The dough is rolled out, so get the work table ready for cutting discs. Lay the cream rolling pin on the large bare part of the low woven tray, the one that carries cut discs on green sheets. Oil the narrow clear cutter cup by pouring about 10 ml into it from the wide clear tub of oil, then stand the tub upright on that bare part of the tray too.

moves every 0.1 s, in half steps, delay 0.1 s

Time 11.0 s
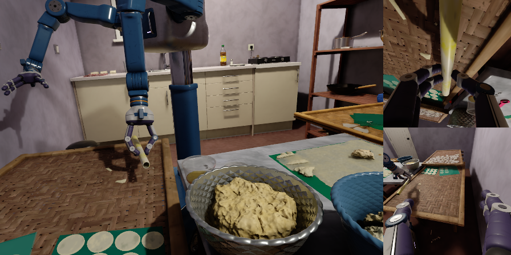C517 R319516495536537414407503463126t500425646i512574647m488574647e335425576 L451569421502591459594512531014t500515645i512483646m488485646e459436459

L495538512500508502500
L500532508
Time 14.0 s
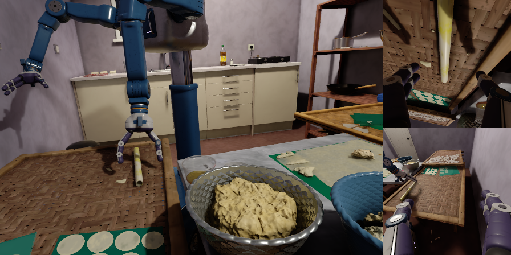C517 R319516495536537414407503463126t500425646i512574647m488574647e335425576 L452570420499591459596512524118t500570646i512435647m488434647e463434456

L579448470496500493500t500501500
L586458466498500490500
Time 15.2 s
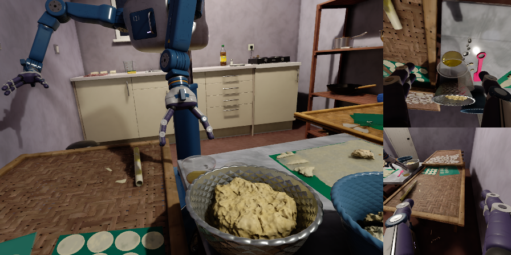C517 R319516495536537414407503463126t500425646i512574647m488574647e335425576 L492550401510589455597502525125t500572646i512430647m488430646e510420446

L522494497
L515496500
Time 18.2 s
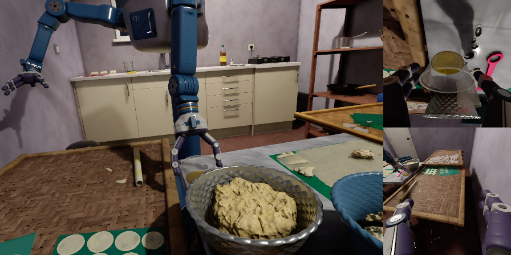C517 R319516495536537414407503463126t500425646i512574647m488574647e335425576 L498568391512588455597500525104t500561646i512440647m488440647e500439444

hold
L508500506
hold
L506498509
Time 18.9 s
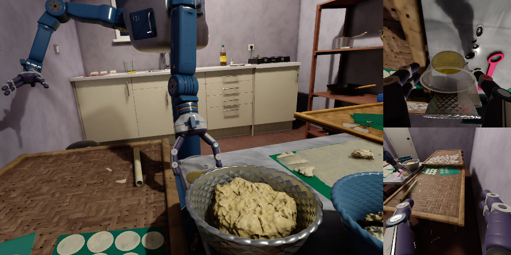C517 R319516495536537414407503463126t500425646i512574647m488574647e335425576 L497568391512588455597500525104t500561646i512440647m488440647e500439444

hold
Li500505500m500504500
Li500505500m500504500
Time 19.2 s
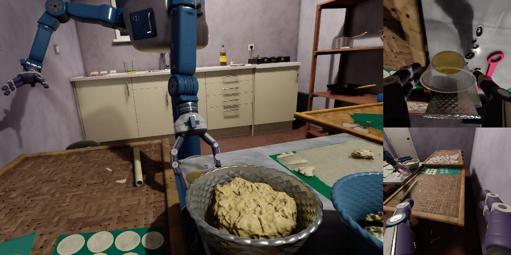C517 R319516495536537414407503463126t500425646i512574647m488574647e335425576 L497568390512588455597500525095t500556646i512445647m488444647e500439444

Lt500499500i500505500m500504500
Lt500498500i500505500m500504500
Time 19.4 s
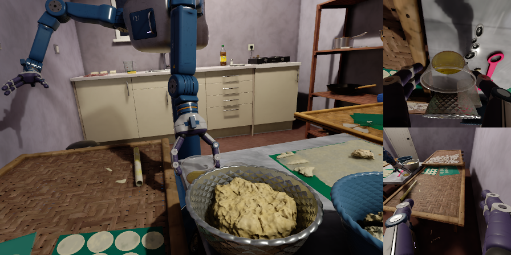C517 R319516495536537414407503463126t500425646i512574647m488574647e335425576 L497568390512588455597500525091t500555646i512447647m488446647e500439444

Lt500497500i500505500m500504500
Lt500497500i500505500m500504500
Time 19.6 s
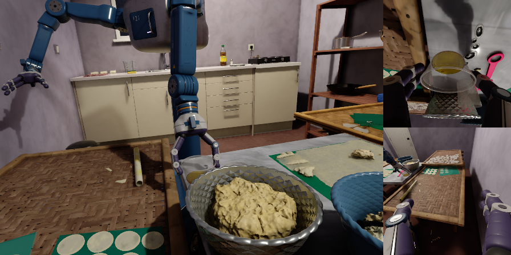C517 R319516495536537414407503463126t500425646i512574647m488574647e335425576 L497568390512588455597500525088t500554646i512450646m488448647e500439444

Lt500497500i500505500m500504500
Lt500497500i500505500m500505500
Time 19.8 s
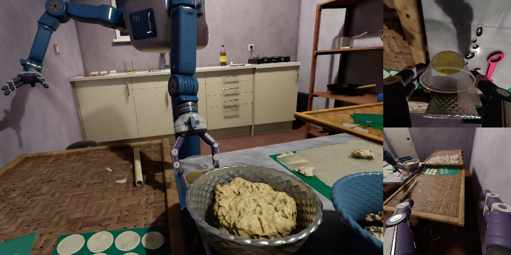C517 R319516495536537414407503463126t500425646i512574647m488574647e335425576 L497568390512588455597500525084t500552646i512453646m488450647e500439444

Lt500496500i500505500
Lt500501500i500501500m500499500
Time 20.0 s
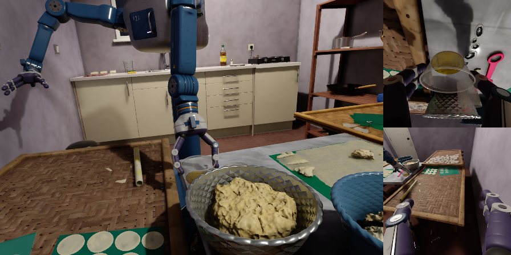C517 R319516495536537414407503463126t500425646i512574647m488574647e335425576 L497568390512588455597500525082t500552645i512455646m488451647e500439444

Lt500497500i500502500m500502500
Lt500494500i500504500m500504500
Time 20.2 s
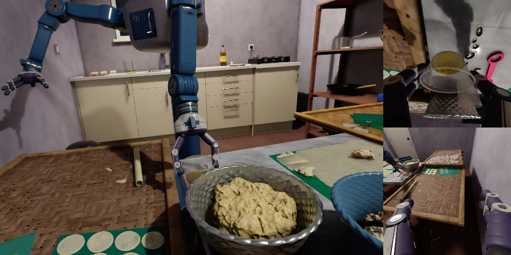C517 R319516495536537414407503463126t500425646i512574647m488574647e335425576 L497568390512588455597500525082t500552645i512455646m488451647e500439444

Lm500505500
Lt500494500i500506500m500506500
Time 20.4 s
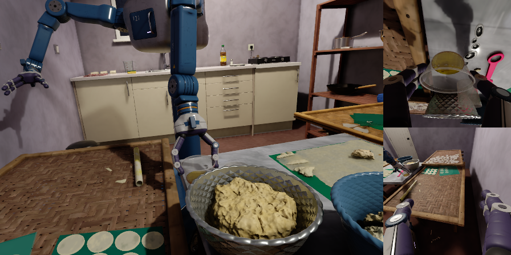C517 R319516495536537414407503463126t500425646i512574647m488574647e335425576 L497568390512588455597500525080t500550645i512455647m488451647e500439444

Lm500507500
hold
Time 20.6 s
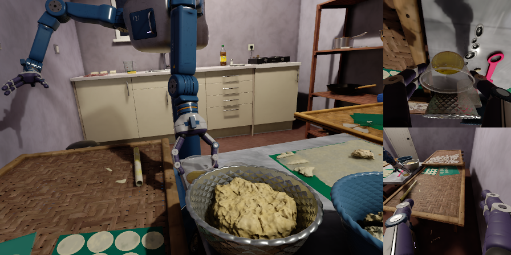C517 R319516495536537414407503463126t500425646i512574647m488574647e335425576 L497568390512588455597500525079t500550645i512456647m488452647e500439444

Lm500506500
L510498508
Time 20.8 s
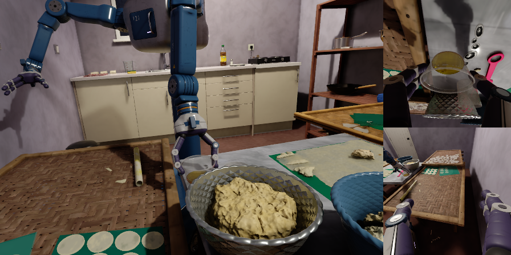C517 R319516495536537414407503463126t500425646i512574647m488574647e335425576 L497568390512588455597500525078t500550645i512456647m488453647e500439444

L512490507501502498500
L514478507503504495500
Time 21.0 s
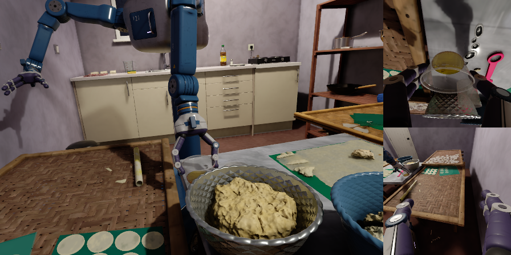C517 R319516495536537414407503463126t500425646i512574647m488574647e335425576 L498568390512589455597499525078t500550645i512456647m488453647e501438444

L518464506506506490500
L521454503507508488500
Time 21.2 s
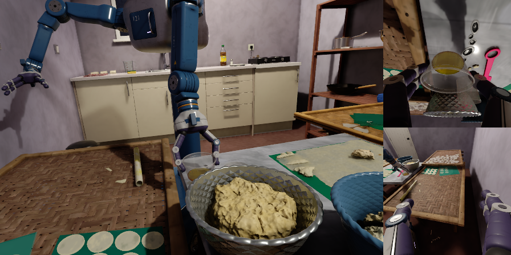C517 R319516495536537414407503463126t500425646i512574647m488574647e335425576 L499564390514589457597496522078t500550645i512457647m488453647e503435444

L527444499509512487500
L534440497513516484500
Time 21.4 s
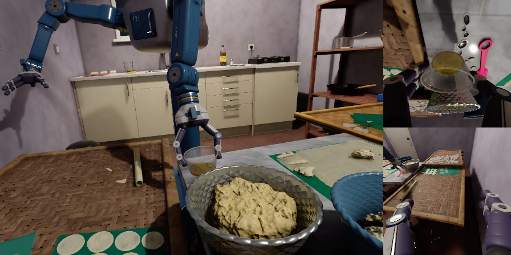C517 R319516495536537414407503463126t500425646i512574647m488574647e335425576 L501558389516590459598491518078t500550645i512457647m488453647e507430444

L542438495515518480500
L549440492517522477500
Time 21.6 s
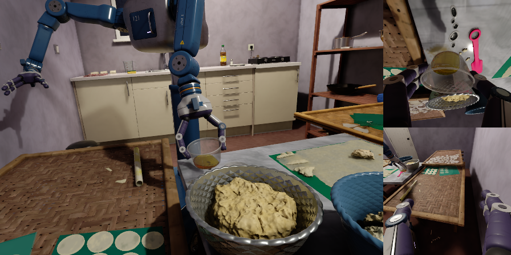C517 R319516495536537414407503463126t500425646i512574647m488574647e335425576 L505552387519591463598484511078t500550645i512457647m488453647e511425445

L553448489516524475500
L555456488516524475500
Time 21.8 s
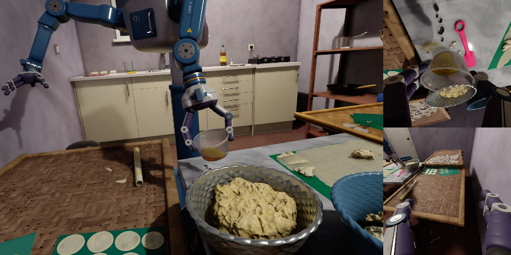C517 R319516495536537414407503463126t500425646i512574647m488574647e335425576 L510546385523591466597475501078t500550645i512457647m488453647e516423446

L555466488518524473500
L552476487518522473500
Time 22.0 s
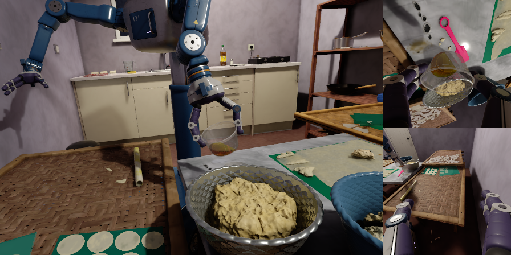C517 R319516495536537414407503463126t500425646i512574647m488574647e335425576 L515543382529591470594467490078t500550645i512457647m488453647e517422447

L550486487518522475500
L548490488516522475500
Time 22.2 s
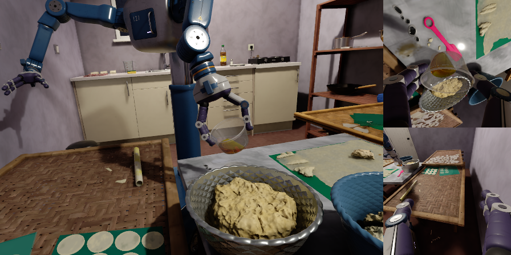C517 R319516495536537414407503463126t500425646i512574647m488574647e335425576 L520542380535590474589460479078t500550645i512457647m488453647e517424446

L545494491514522476500
L542496494513520478500
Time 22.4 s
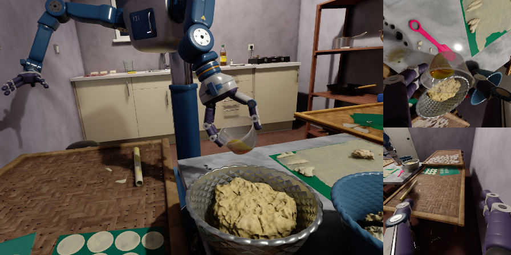C517 R319516495536537414407503463126t500425646i512574647m488574647e335425576 L525542378540588476583454470078t500550645i512457647m488453647e515426446

L538498495512516481500
L534498496510514483500
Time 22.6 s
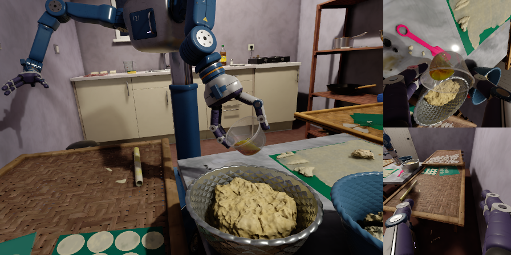C517 R319516495536537414407503463126t500425646i512574647m488574647e335425576 L528542376545586477578450462078t500550645i512457647m488453647e514429445

L530496496509512485500
L525496500507510488500
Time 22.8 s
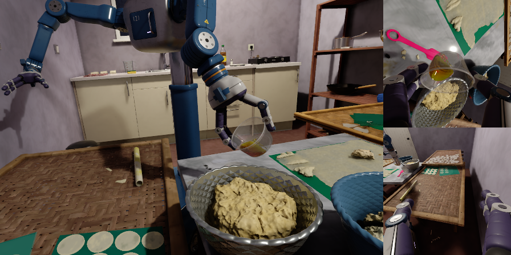C517 R319516495536537414407503463126t500425646i512574647m488574647e335425576 L531542375548585478573447456078t500550645i512457647m488453647e513431445

L519496503504506491500
L517494504502504493500
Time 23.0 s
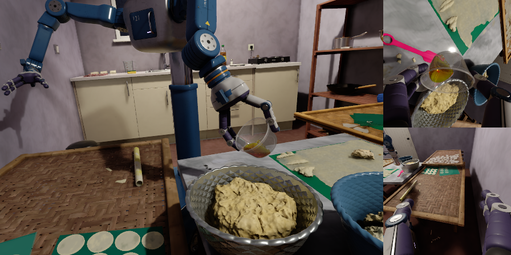C517 R319516495536537414407503463126t500425646i512574647m488574647e335425576 L532543374550584479570446453078t500550645i512457647m488453647e512432444

hold
hold
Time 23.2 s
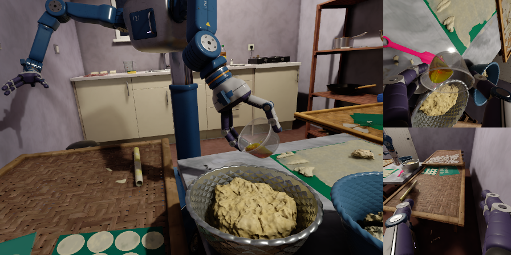C517 R319516495536537414407503463126t500425646i512574647m488574647e335425576 L533543374551583479569446452078t500550645i512457647m488453647e512433444

hold
hold
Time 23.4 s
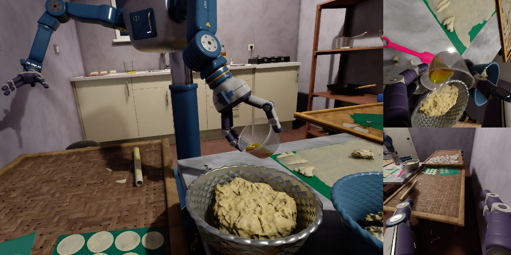C517 R319516495536537414407503463126t500425646i512574647m488574647e335425576 L533543374551583479569446452078t500550645i512457647m488453647e512433444

hold
hold
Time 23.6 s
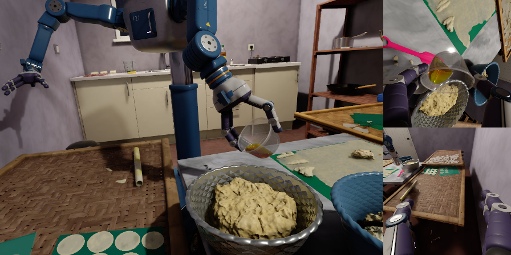C517 R319516495536537414407503463126t500425646i512574647m488574647e335425576 L533543374551583479569446452078t500550645i512457647m488453647e512433444

hold
hold
